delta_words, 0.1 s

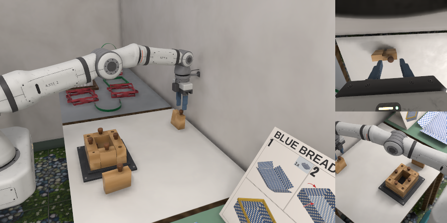R 74 460 1108, 1 100 0, 44 0 -90, 47. Camera 579, 1 41 91, 100 -2 0

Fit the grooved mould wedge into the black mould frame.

R up 1 tipaway 0
